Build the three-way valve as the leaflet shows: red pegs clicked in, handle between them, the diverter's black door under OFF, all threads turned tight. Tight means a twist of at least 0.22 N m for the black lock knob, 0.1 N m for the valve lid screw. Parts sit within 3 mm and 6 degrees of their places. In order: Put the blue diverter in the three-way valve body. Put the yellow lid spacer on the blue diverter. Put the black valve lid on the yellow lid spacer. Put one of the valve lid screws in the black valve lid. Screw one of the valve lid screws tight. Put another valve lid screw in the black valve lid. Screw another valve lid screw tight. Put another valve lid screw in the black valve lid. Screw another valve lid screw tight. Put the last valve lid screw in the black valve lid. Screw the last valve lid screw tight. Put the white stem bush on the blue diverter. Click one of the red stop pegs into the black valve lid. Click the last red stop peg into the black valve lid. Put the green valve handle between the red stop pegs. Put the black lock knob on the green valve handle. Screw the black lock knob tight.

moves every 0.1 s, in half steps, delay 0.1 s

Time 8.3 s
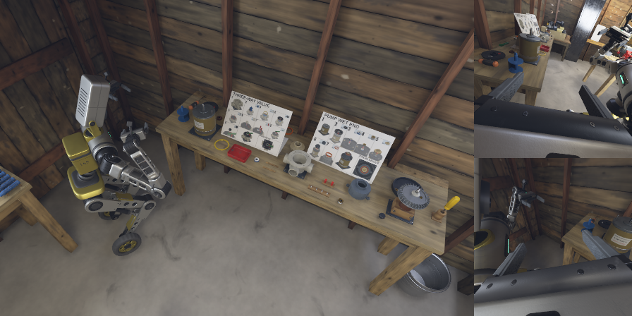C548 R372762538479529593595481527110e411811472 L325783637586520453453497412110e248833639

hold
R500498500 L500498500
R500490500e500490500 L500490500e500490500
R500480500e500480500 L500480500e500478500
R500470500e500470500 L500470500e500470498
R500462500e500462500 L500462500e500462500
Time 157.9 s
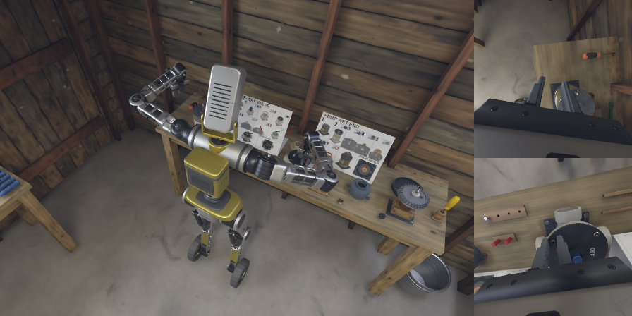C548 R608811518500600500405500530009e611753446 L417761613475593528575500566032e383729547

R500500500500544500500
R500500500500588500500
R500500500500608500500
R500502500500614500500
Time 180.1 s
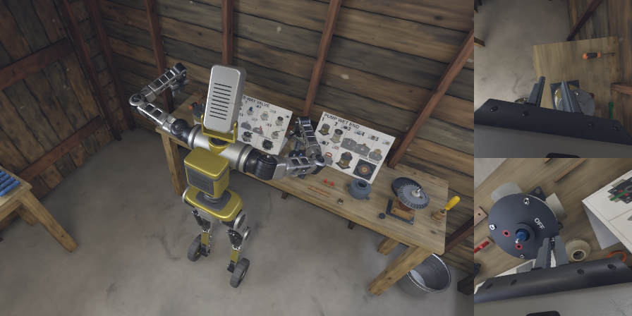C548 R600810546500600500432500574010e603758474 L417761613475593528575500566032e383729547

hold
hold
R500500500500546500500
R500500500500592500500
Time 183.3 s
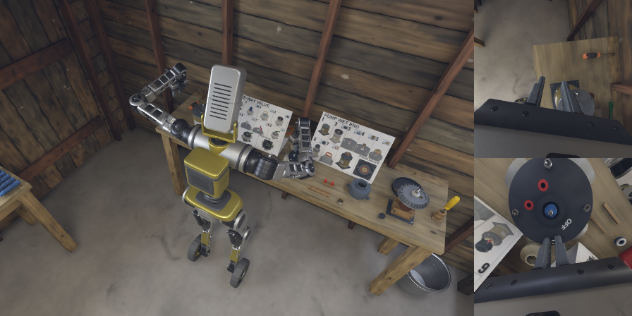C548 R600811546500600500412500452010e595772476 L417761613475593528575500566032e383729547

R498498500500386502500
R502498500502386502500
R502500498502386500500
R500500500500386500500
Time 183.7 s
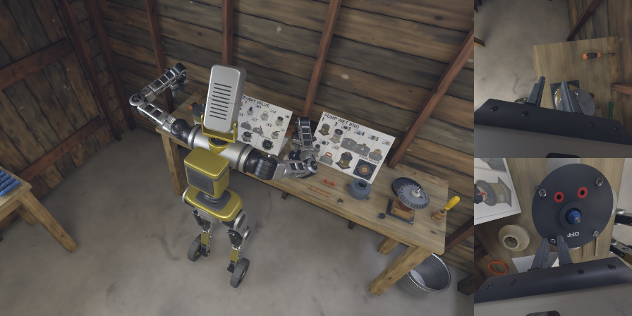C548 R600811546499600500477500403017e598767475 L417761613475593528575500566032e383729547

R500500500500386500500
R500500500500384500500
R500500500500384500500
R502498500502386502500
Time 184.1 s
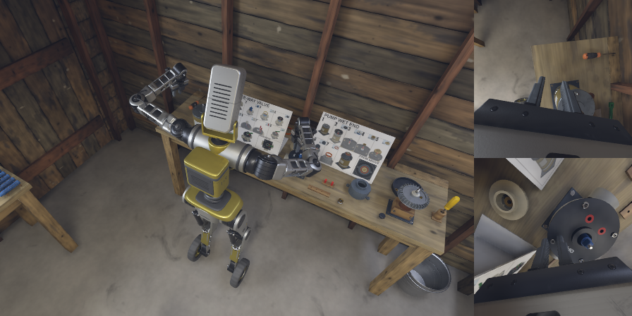C548 R600811546500600499559499420017e600763475 L417761613475593528575500566032e383729547

R500498500500386502500
R500500500500386500500
R500500500500386500500
R500500500502386500500
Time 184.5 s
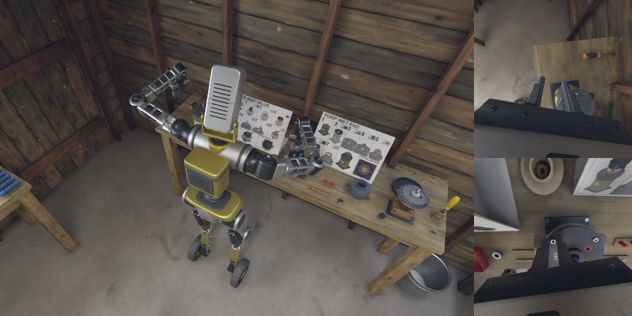C548 R600810546500600499600500492017e602760475 L417761613475593528575500566032e383729547

R500500500502386500500
R500500500500386502500
R502500500500386500500
R502500500500386500500
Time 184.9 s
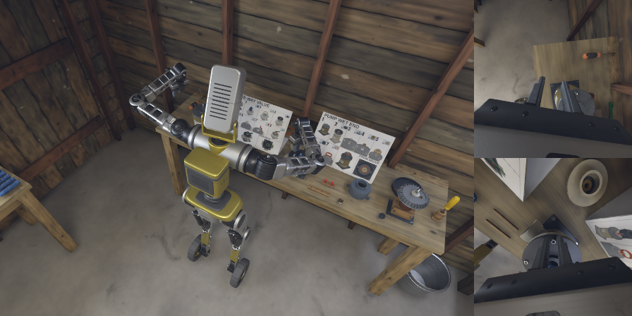C548 R600810546500600500571500570017e604757474 L417761613475593528575500566032e383729547

R500500500500384500500
R500500500500384500500
R500500500500386500500
R500500500500386502500
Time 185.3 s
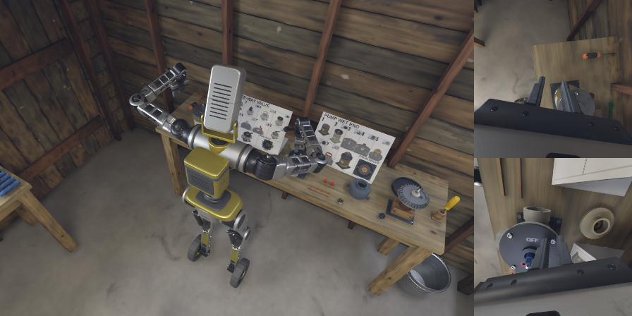C548 R600811546501600500492500600017e605754474 L417761613475593528575500566032e383729547

R500498500500386502500
R500500500500386500500
R500500500500386500500
R500500500500394500483
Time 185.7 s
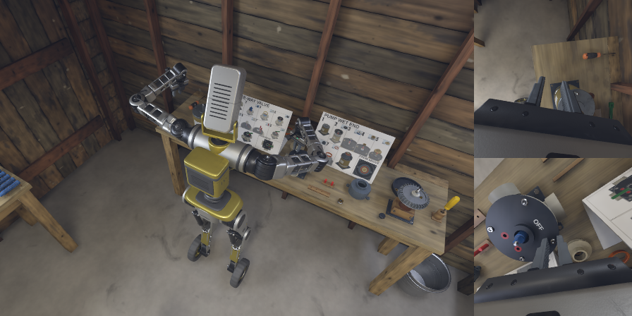C548 R600811546500600500420500559017e605752474 L417761613475593528575500566032e383729547

R500500500500436500500
R500500500500486500500
R500500500500544500500e496512499
R500500500500588500500
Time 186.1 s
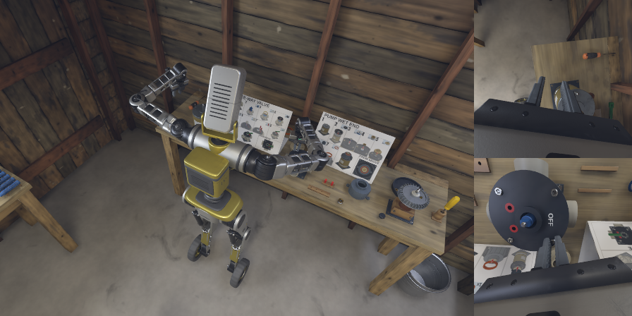C548 R600810546500600500405500530009e605752474 L417761613475593528575500566032e383729547

R500500500500608500500
R500500500500614500500
R500500500500616500500
R500500500500614500500
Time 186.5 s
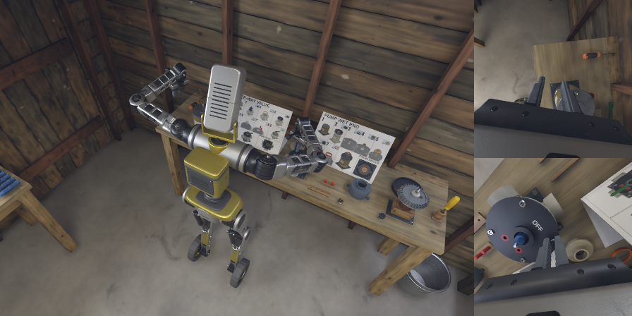C548 R600810546500600500456500590009e604754474 L417761613475593528575500566032e383729546

R500500500500614500500
R500500500498614500500
R500500500498614500500
R500500500500614498500
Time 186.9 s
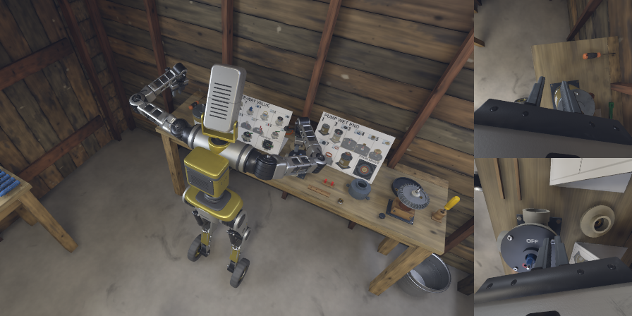C548 R600810546500600499539501592009e603756475 L417761613475593528575500566032e383729546

R500500498500616498500
R500500498500616500500
R500500498500614500500
R500502498500614500500
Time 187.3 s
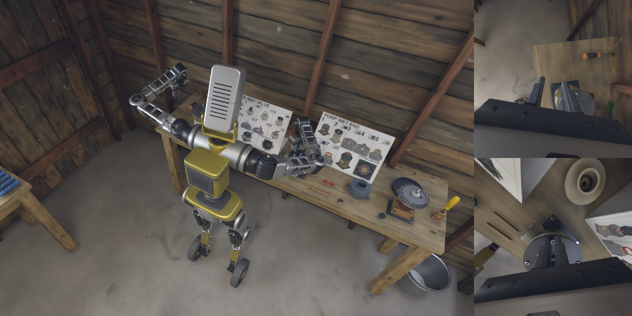C548 R600810546500600500595500530009e603759475 L417761613475593528575500566032e383729547

R500502498498614500500e489520502
R498502498498614500500
R498502498500614500500
R498502498500614500500
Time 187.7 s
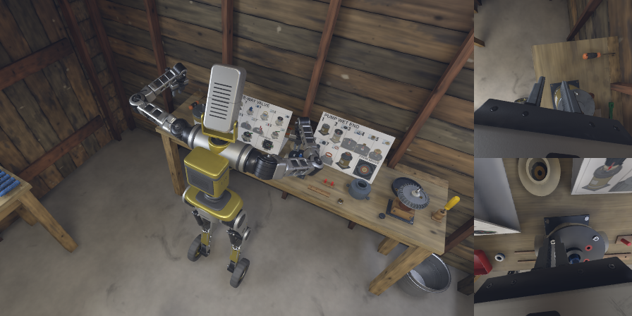C548 R600811546500600500585500447009e601763475 L417761613475593528575500566032e383728546

R498502500498616500500
R498502500498616500500
R498502500500614500500
R498502500500614500500
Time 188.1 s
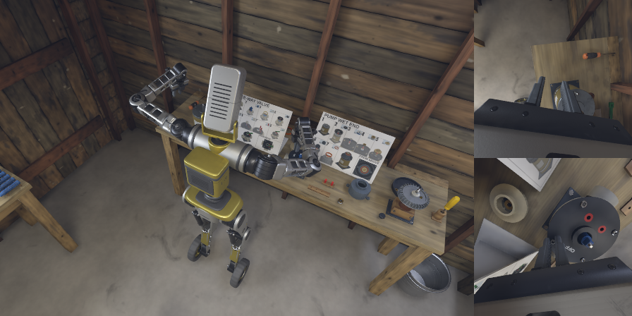C548 R600811546500600500515500401009e599766475 L417761613475593528575500566032e383728546

R498502500500614500500
R498502500500614502500e483524503
R498502500500614502500
R498502500500606500500
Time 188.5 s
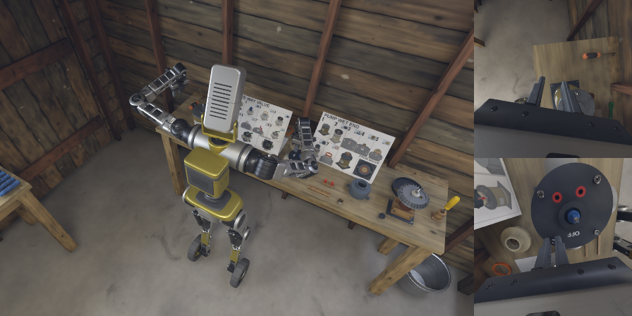C548 R600811546499600500435500424009e596770476 L417761613475593528575500566032e383728546

R498502500500566500500
R498502500500524500500
hold
hold
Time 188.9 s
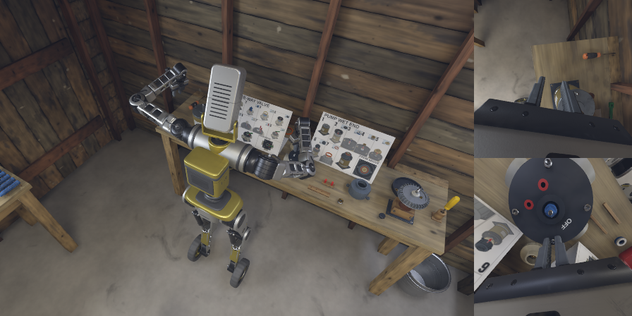C548 R600811546500600500410500457009e595772476 L417761613475593528575500566032e383728546

R498502500500450502510
R498502500500402502508
R502500500500386500500
R502498500500386500500
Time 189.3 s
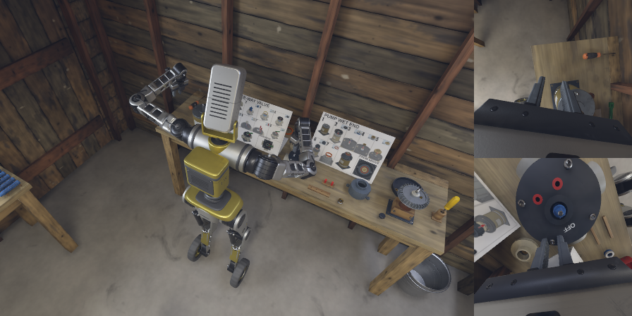C548 R600811546499600500448499415017e597769475 L417761613475593528575500566032e383729546

R500498500500386500500
R500498500502386500500
R500500502502386500500
R500500500500386500500
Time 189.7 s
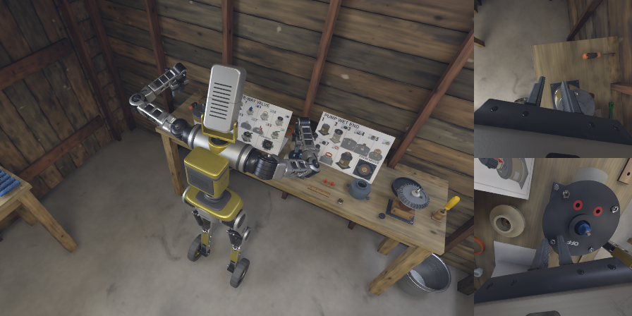C548 R600811546499600500520500402017e600764475 L417761613475593528575500566032e383728546

R500498500500386500500
R500500500500384500500e506490499
R500500500500384500500
R500500500500386502500
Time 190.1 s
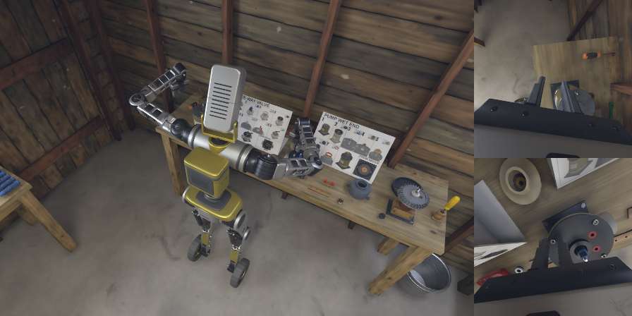C548 R600811546500600499588499452017e601761475 L417761613475593528575500566032e383729547

R502498500500386502500
R502500500500386500500
R500500500500386500500
R498500500500386502500
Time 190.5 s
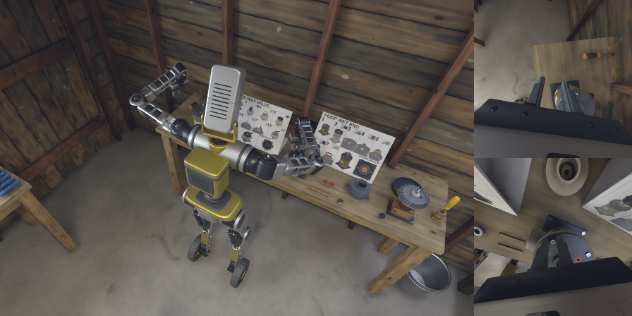C548 R600811546501600499594500535017e603758475 L417761613475593528575500566032e383729547

R500500500502386502500
R500500500502386500500
R500500500500386500500
R500500500500384500500
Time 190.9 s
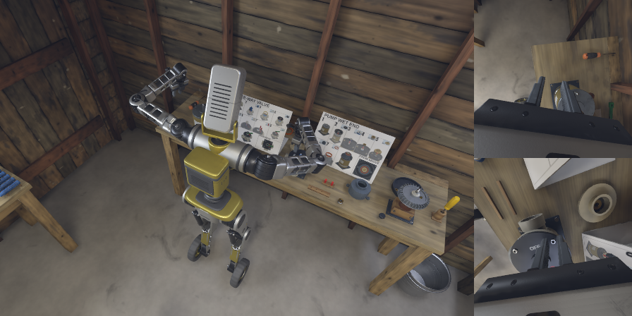C548 R600811546501600500535500594017e604755474 L417761613475593528575500566032e383729547

R500500500500384500500
R500500500500386500500
R500500500500386502500
R500500500500386500500
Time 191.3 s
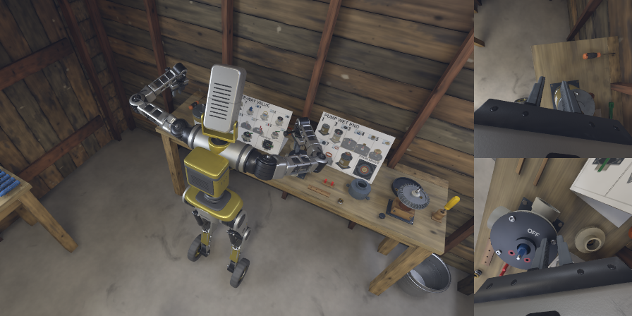C548 R600811546500600500451500587017e605753474 L417761613475593528575500566032e383729547

R500500500500386500500
R500498500500394500483
R502500500500436500500
R500500500500488500500
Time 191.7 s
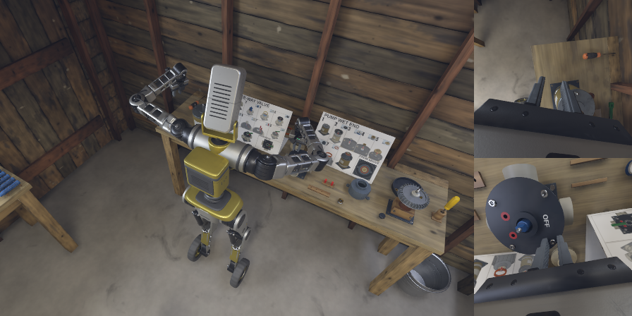C548 R600811546500600500404500527010e605751474 L417761613475593528575500566032e383729547

R500500500500544500500
R500500500500588500500
R500500500500608500500e496514501
R500502500500614500500
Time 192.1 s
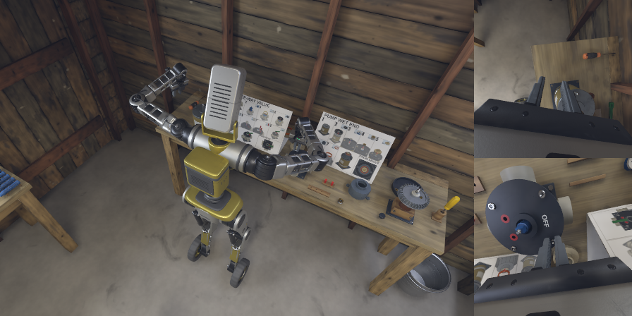C548 R600811546500600500423500563009e605753474 L417761613475593528575500566032e383729547

R500502500500614500500
R500502500500614500500
R500502500500614500500
R500502500500614500500
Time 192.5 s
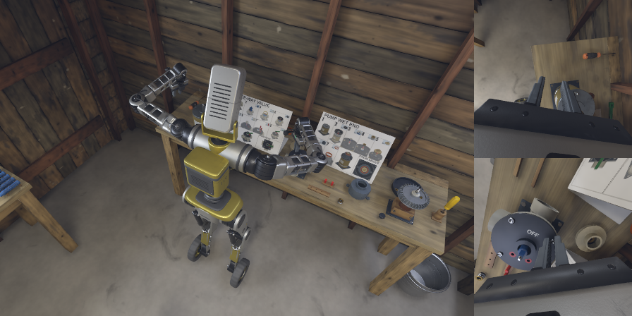C548 R600811546500600500497500600009e604755474 L417761613475593528575500566032e383729547

R500502500498616500500
R500502498498616500500
R500502498500614500500
R500502498500614500500e494516499
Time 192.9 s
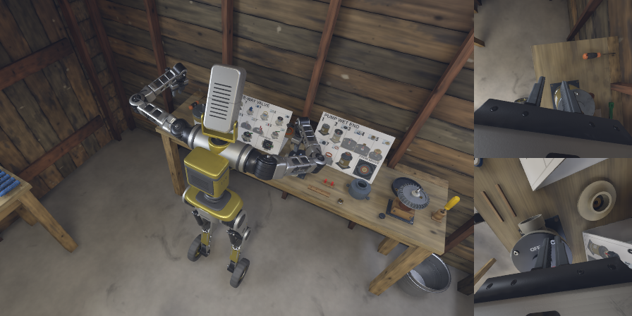C548 R600811546500600499574500567009e603757475 L417761613475593528575500566032e383729547

R500502498500614500500
R500502498498614500500
R500502498498614500500
R498502498498616500500
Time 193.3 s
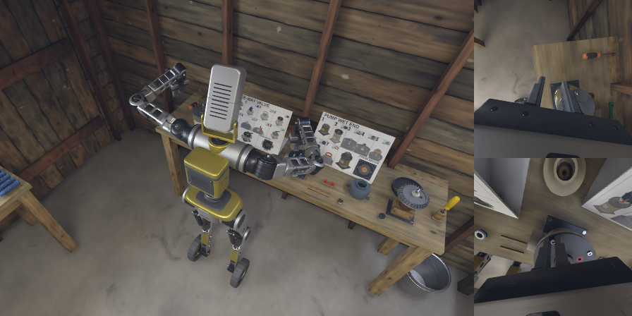C548 R600811547500600499599500488009e602760475 L417761613475593528575500566032e383729547

R498502498500616500500
R498502498498614500500e490520500
R498502498498614500500
R498502498498614500500
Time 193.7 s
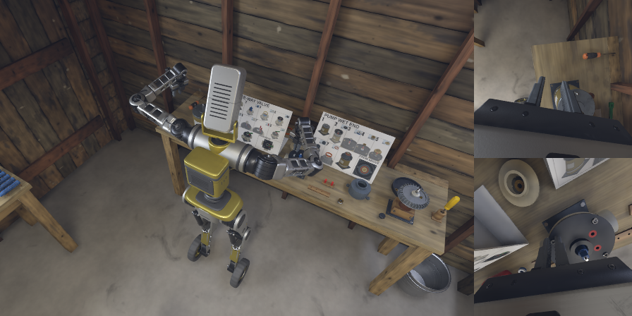C548 R600811546500600500555500416009e600764475 L417761613475593528575500566032e383729547

R498502500498614500500
R498502500500614500500
R498502500500614500500
R498502500500614500500e483524505
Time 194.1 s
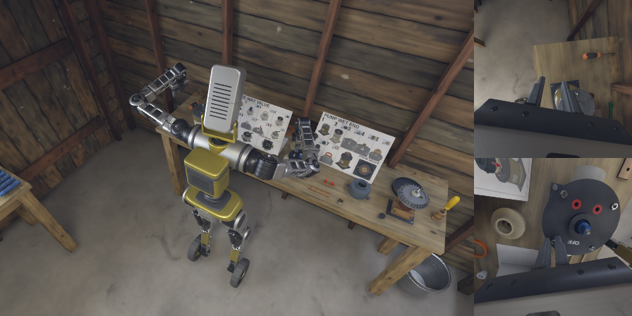C548 R600811546500600500472500404009e598767475 L417761613475593528575500566032e383729547

R498502500500614500500
R498502500500606500500
R498502500500566502500
R498502500500524502500
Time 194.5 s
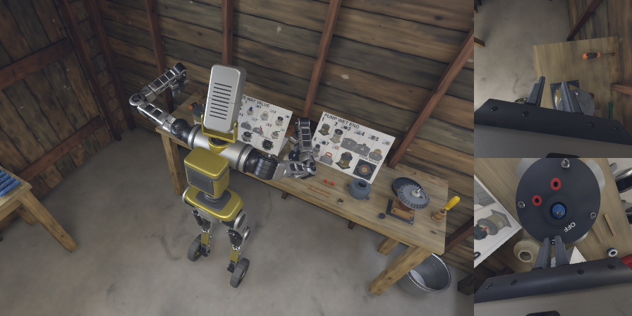C548 R600811546500600500412500452009e595771476 L417761613475593528575500566032e383729547

hold
hold
R498502500500452500510
R498502500500404500508
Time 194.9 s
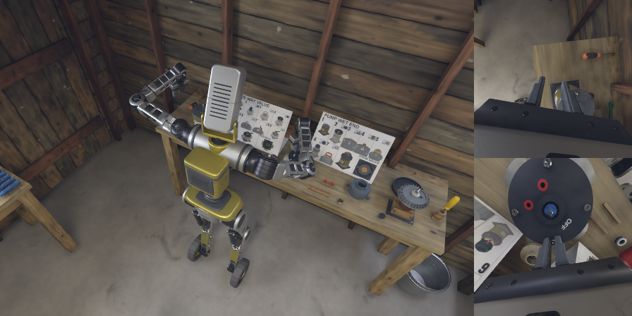C548 R600811546500600500412500453009e595771476 L417761613475593528575500566032e383729547

R500502500500386502500
R502498502500384502500
R500498500500384500500
R500498500502386500500
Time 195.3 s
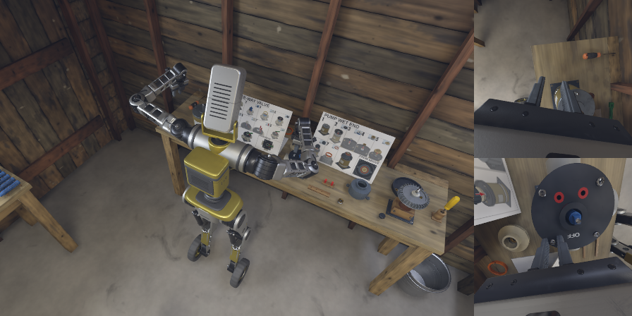C548 R600811546499600499478499403017e599766475 L417761613475593528575500566032e383729546

R500498500502386500500
R500500500500386500500
R502500500500386500500
R500500500500386500500
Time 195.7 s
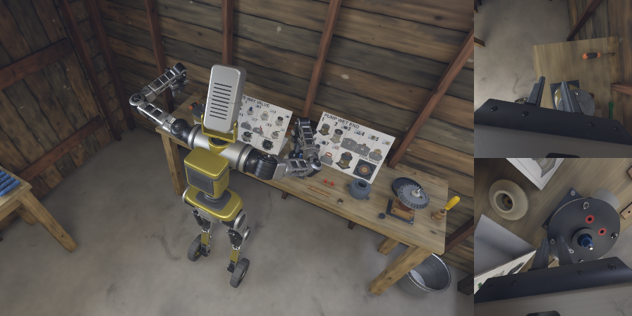C548 R600811546500600499559499419017e601762475 L417761613475593528575500566032e383729546

R500498500500386500500
R500500500500386502500e504492499
R502500502500386502500
R500500500500384500500
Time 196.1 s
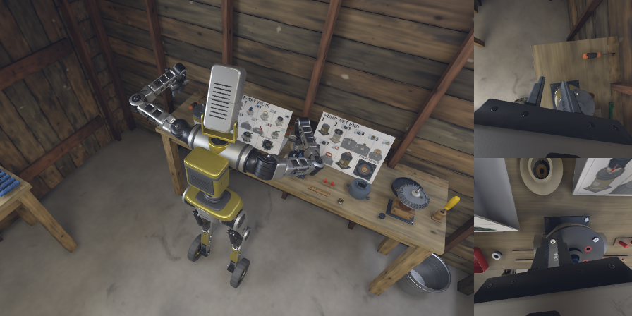C548 R600811546500600499600500503017e602760475 L417761613475593528575500566032e383729547

R500498500502384500500
R500500500502386502500
R500500500500386500500
R500500500500386500500
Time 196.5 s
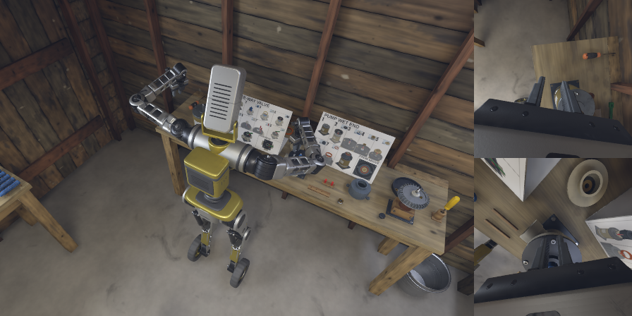C548 R600811546500600500571500571017e603757474 L417761613475593528575500566032e383729547

R500500500500386500500
R502500500500386500500
R500500500500386502500
R500500500500386502500
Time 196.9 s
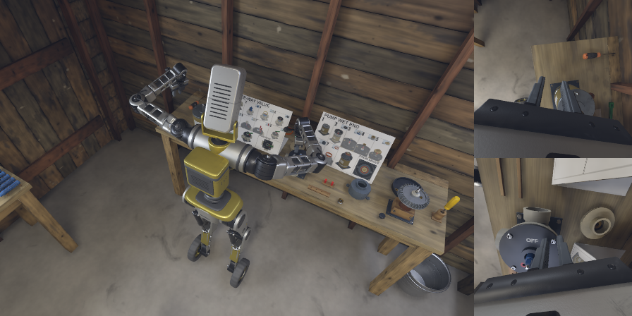C548 R600811546501600500493500600017e604754474 L417761613475593528575500566032e383729547

R500500500500384500500
R500500500500384500500
R500500500500386500500
R500500500500394500483
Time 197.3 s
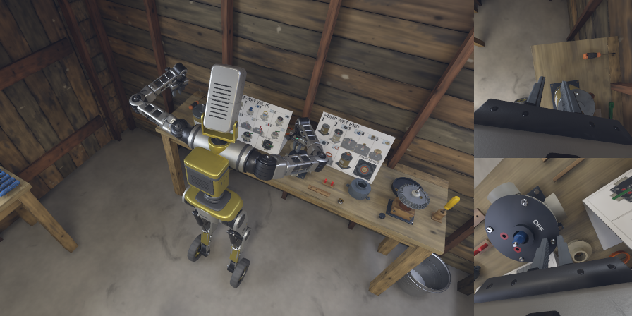C548 R600811546500600500419500559017e605752474 L417761613475593528575500566032e383729547

R500500500500436500500
R500500500500488500500
R500500500500544500500
R500500500500588500500
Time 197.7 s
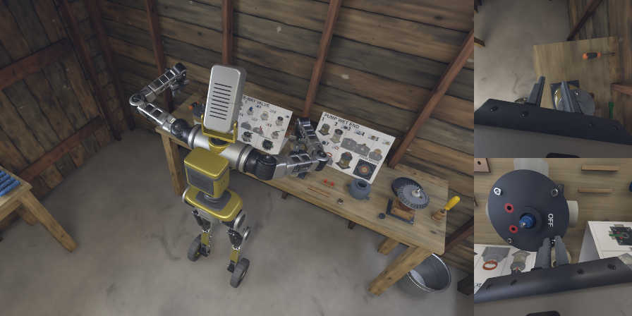C548 R600811546500600500405500530010e605752474 L417761613475593528575500566032e383729547

R500500500500608500500
R500500500500614500500
R500500500500616500500e494518501
R500500500500614500500
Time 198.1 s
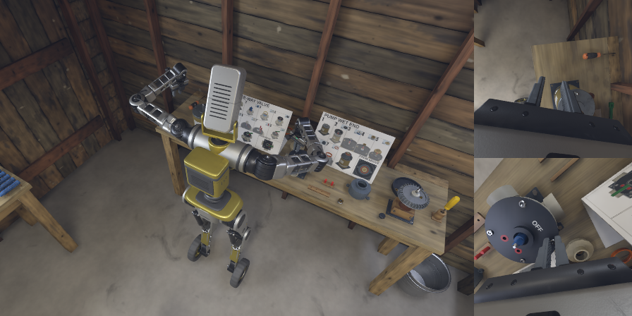C548 R600811546500600500456500590010e604754474 L417761613475593528575500566032e383729547

R500500500500614500500
R500500500500614500500
R500500500498614500500
R500500498498614500500
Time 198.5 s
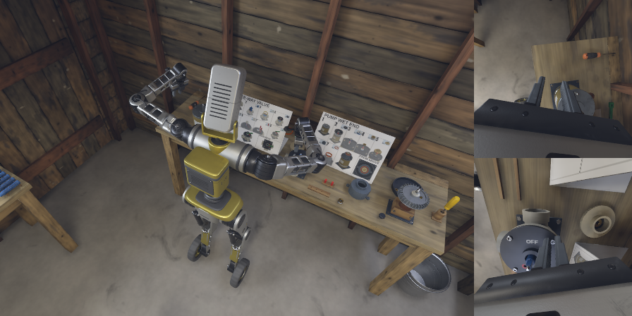C548 R600811546500600500539500592010e603757475 L417761613475593528575500566032e383729547

R500500498500616498500
R500500498500616498500
R500500498500614500500
R500500498500614500500
